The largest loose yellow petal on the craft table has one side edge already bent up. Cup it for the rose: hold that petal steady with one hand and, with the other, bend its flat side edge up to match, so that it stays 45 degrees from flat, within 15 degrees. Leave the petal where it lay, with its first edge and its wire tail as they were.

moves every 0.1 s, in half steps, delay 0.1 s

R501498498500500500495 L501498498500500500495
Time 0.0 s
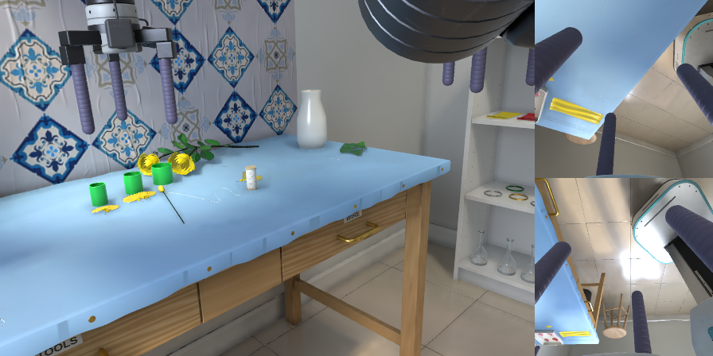C517 R580520409500600500600500491116e675441388 L449527410500600500600500491116e516407365

R498502503502500501500 L504500505
R494506510504502505494 L509504513502502501490
R482514524506506509500 L516510531504506500500
R471522541510508514495 L525516554506508499494
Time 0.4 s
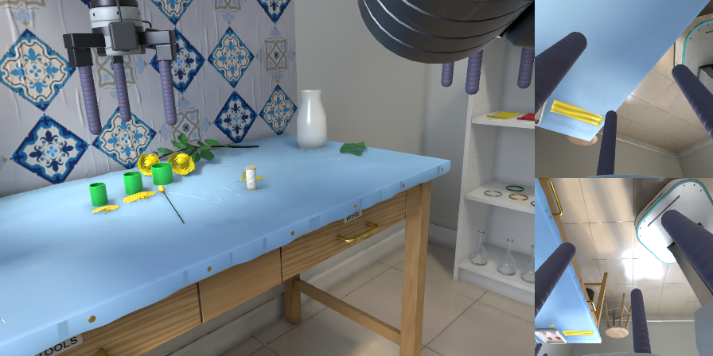C517 R579521411498600502599503490106e675442389 L450528413500600501599500490106e516408366

R459530557513510520500 L532520573507510500500
R452534567515512524495 L536522585509512501495
R449534572518512523500 L540522590509514501500e500524540
R447532573518512523495 L538520593509514501495e499528542
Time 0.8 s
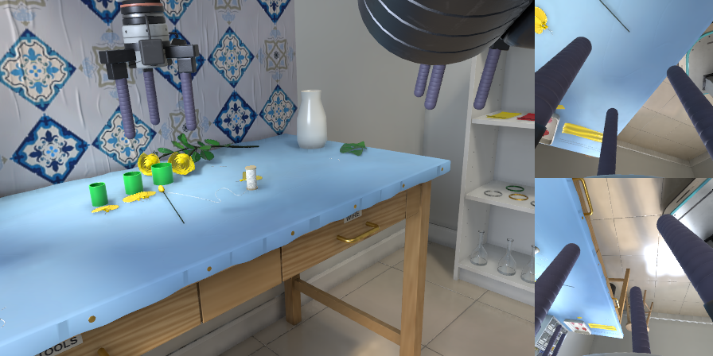C517 R569528425484598512597518482096e674449393 L457533430500600506598501482095e515411371

R448532571517512525500 L536520592510514499500e496528540
R449532572519512526495 L537518590512514500495
R448530574519514526500 L539518591512514500500
R448530574519514526496 L539518591510512499495
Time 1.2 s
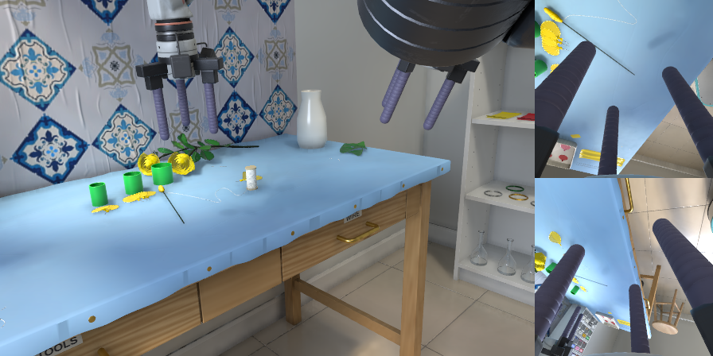C517 R557536442468591527590538477086e671459398 L465538451501599512596503471085e515416380

R448532574520512525500 L538518593510512499500
R451532573520512525496 L538518593512514500496e501544546
R449530572519514526500 L538520593511514502500
R451530573517514525500 L539520591511514502500
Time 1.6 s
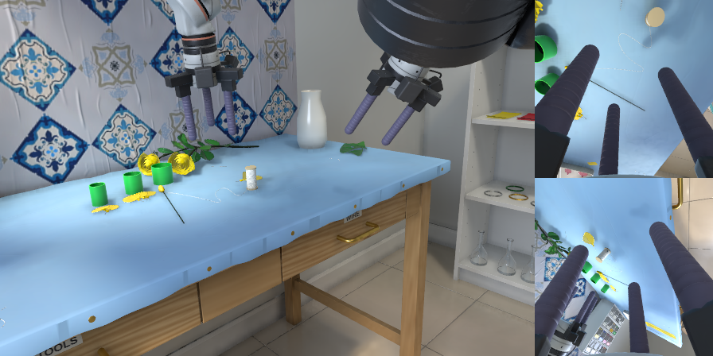C517 R546544458456580542579556475078e666470402 L473543473503598519592505462076e515425389

R452530571517512525500 L538522589512514500500
R450532570520512525500e462584511 L537526587510514499500
R451534569520514525500 L539530587510512499500
R454536568519514526500 L541536585512512500500
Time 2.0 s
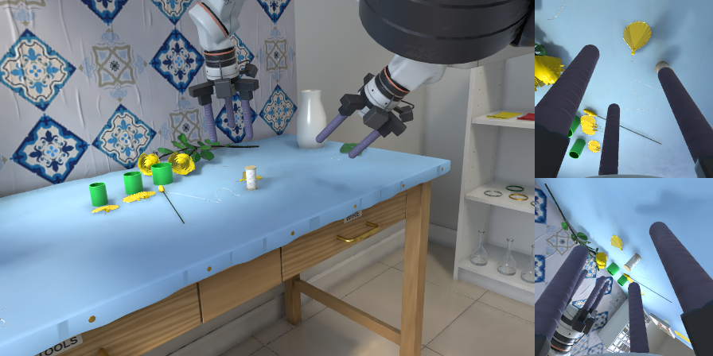C517 R534551475448565555565572476078e658485405 L482549493505597525588507452076e514436398

R457536563517512522500 L537542576509512501500
R462536556514508516500 L535544565507510500500e509582539
R468532546510506511500 L528546546e511574531
R476528534 L522544526e505560525
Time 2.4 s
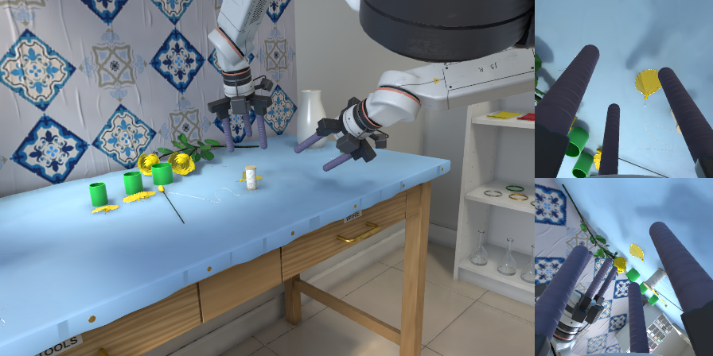C517 R525560489444552565552583479078e648503405 L489560510507595529584510446076e515451407

R483520523 L514532511
R492512512 L508520503
R498506503 L504510498502500501500
R502500501
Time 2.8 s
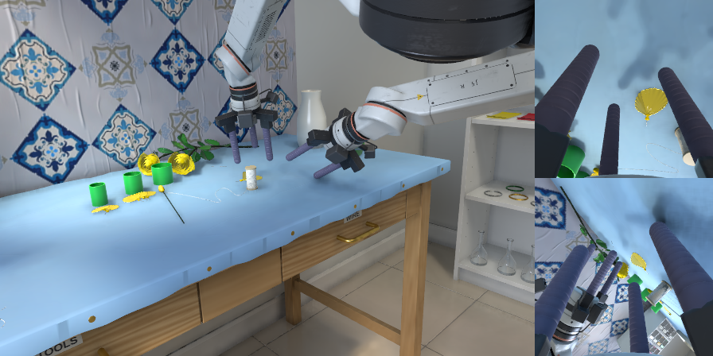C517 R521565493444550566551584479078e640508403 L492567512507595530584510446076e516459411

hold
hold
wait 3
R503494495 L503494495
hold
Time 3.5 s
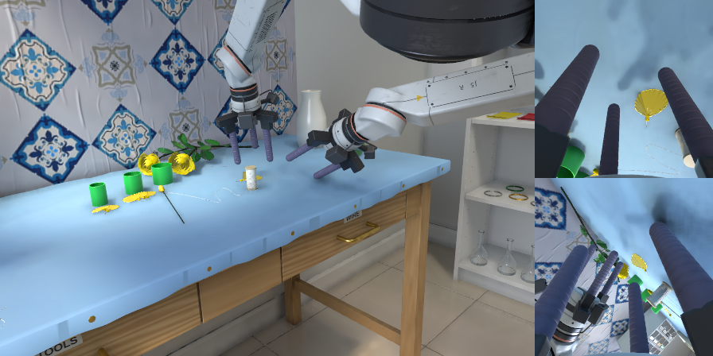C517 R521565494444550566551584480078e639509403 L492567512507595530584511446076e516459411

hold
hold
L500506493
L499516487
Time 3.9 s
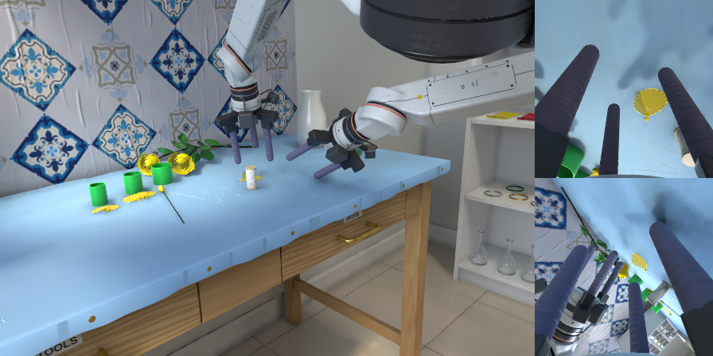C517 R521565493444550566551584480078e640509403 L492567512507595530584511446076e516459410

L500520488
L500518496
L502514497
L504508498
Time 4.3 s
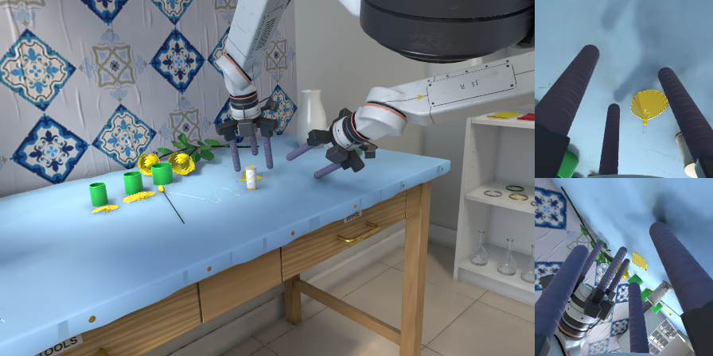C517 R521565493444550566551584480078e640509403 L491572511507595530584511446076e516460411

L509502496
L516502494
L524502492
L533502490
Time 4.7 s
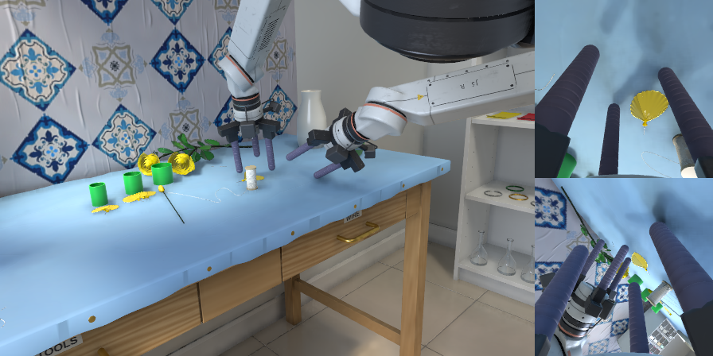C517 R521565493444550566551584480078e640509403 L493572510507595530584511446076e516460411

L535502489
L535502489
L533502490
L532502487
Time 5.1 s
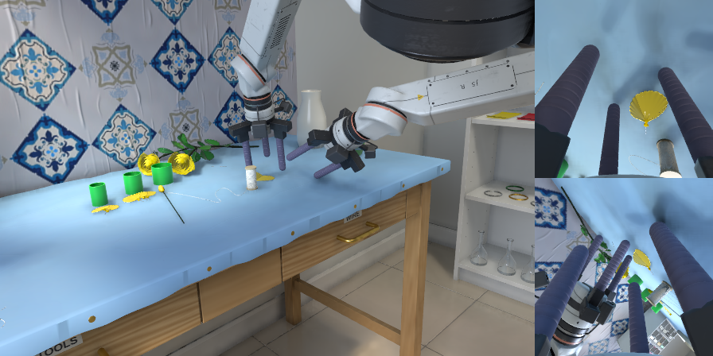C517 R521565493444550566551584480078e640509403 L500572508507595530583511446076e520457410

L534502488
L535502489
L535502489
L533502490
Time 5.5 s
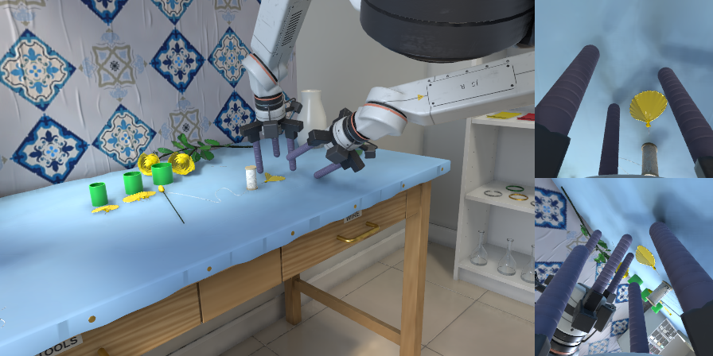C517 R521565493444550566551584480078e640509403 L506572506507595530584511446076e524454410

L527504491
L519504493
L512502496
hold
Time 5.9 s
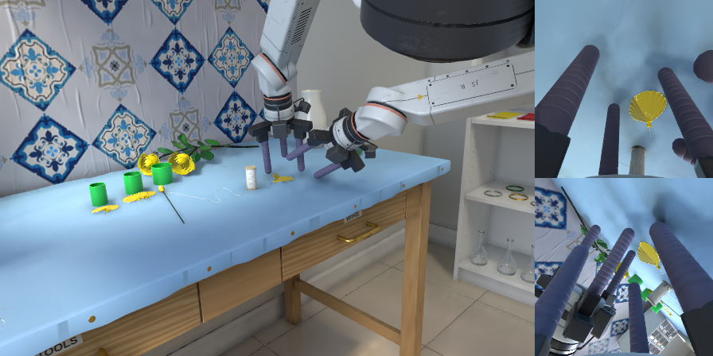C517 R521565493444550566551584480078e640509403 L511572505507595530583511446076e527453409

hold
R496498500 L499488497
R491500504 L494476498
R491502504 L481474500
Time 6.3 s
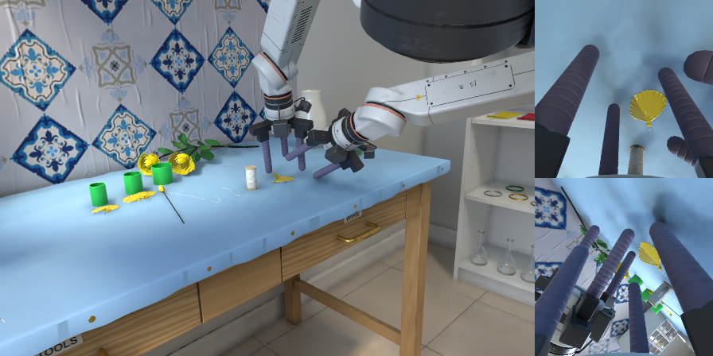C517 R521565494444550566551584480078e639509403 L511571505507595529584511446076e527452409

R491502504 L472484499e489508502
R491502504 L479494499
R492502505 L491500499
R496502502 L497500501
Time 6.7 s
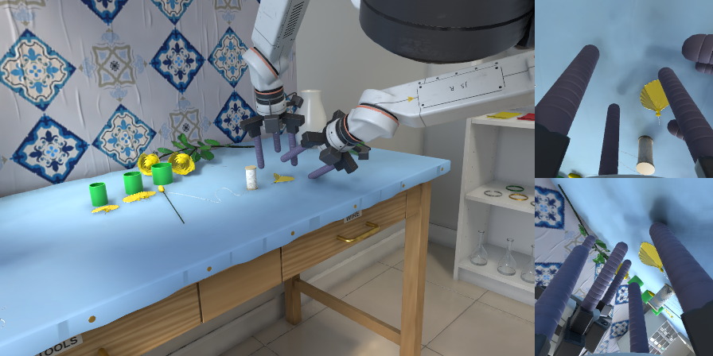C517 R518566495444550566551584480078e635509402 L506569505507595530584510446076e525451408

L498500499
R501502498 L497504498
R501502498 L496506500
R498502499 L497506501
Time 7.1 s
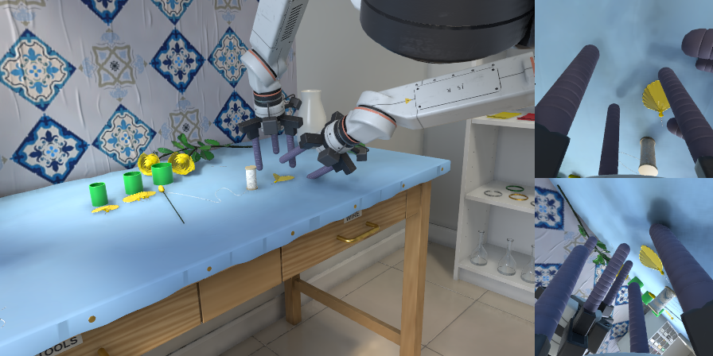C517 R517567496444550566551584480078e633510402 L505570506507595530584511446076e524452409

L498504499
hold
hold
hold
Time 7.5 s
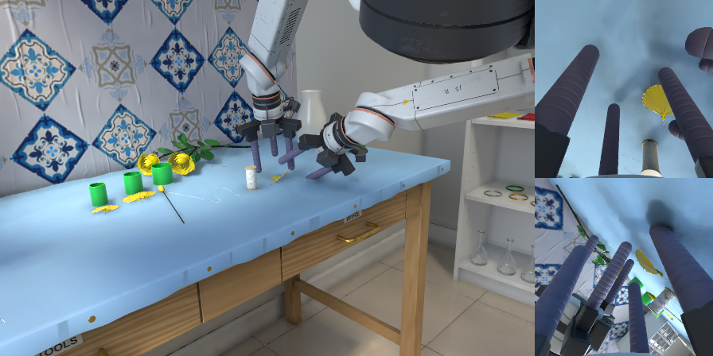C517 R517567496444550566551584480078e632510401 L504572506507595530584511446076e523453409

hold
R499498502
R495498504
R494498506 L499498497
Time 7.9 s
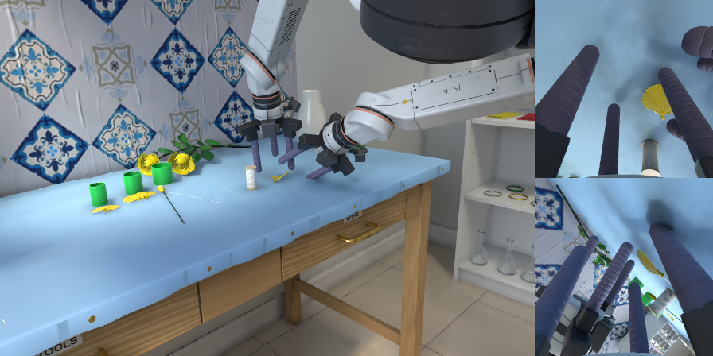C517 R516568497444550566551584479078e631510401 L504571506507595530584511446076e523453409

R496496507
R498496503
R500498500 L504496498
L511490498
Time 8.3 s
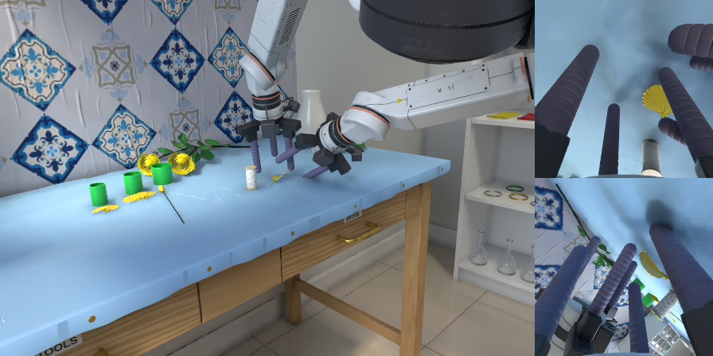C517 R515568499444550566551584479078e628509401 L504572506507595530584511446076e523453409

L520484498
L523490498
L520500498
R500496496 L511502498
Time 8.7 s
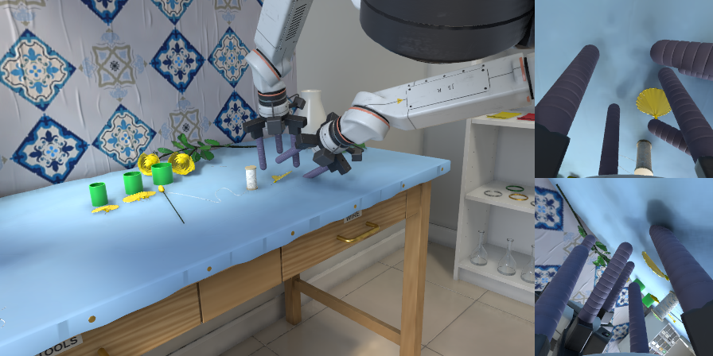C517 R515568499444550566551584480078e628510401 L508570506507595530584511446076e525452409

R500494496 L507500497
R503490495
R503486495
R504486498
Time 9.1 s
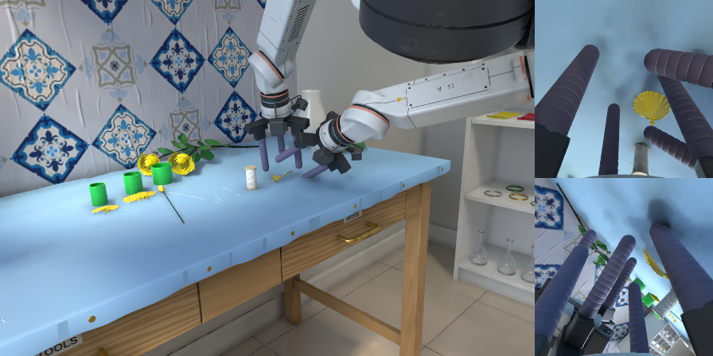C517 R515567498444550566551584480078e628509401 L509571506507595530584511446076e526452409

R504490498 L501498498
R504494493
R508498488
R509502487 L502500497
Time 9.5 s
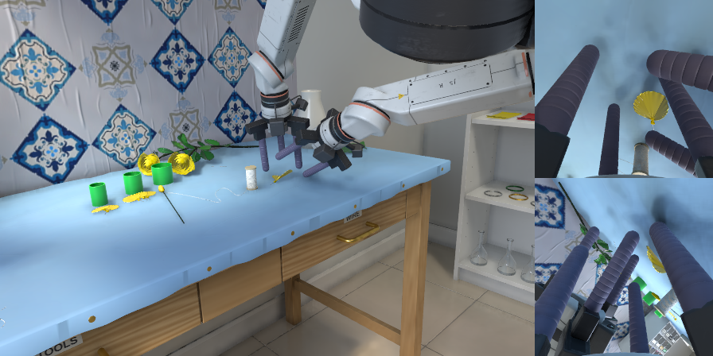C517 R515565498444550566551584480078e629508401 L509571506507595530584511446076e526452409

R509508487 L505502496
R504508490 L506506494
R502506497 L505506496
L504504498
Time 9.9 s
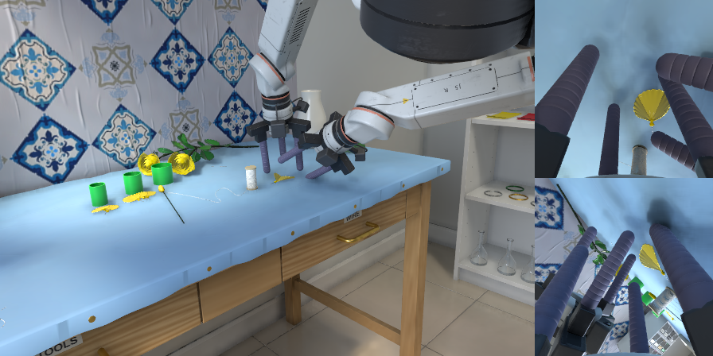C517 R517567496444550566551584480078e632509402 L510572505507595530584511446076e526452409

hold
hold
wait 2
R504498498
hold
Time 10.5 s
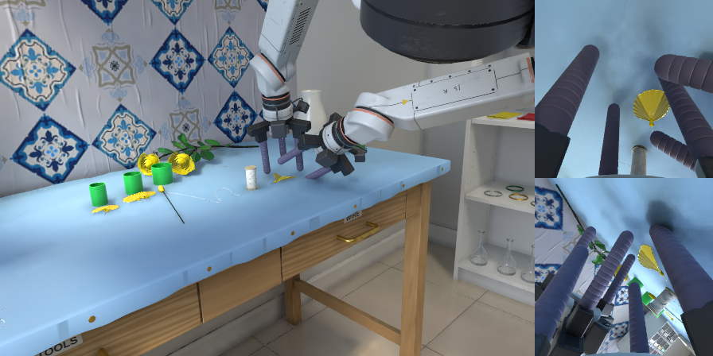C517 R516568496444550566551584480078e631510401 L510572505507595530584511446076e527453409

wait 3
R503498499
hold
R501496498
R500496500
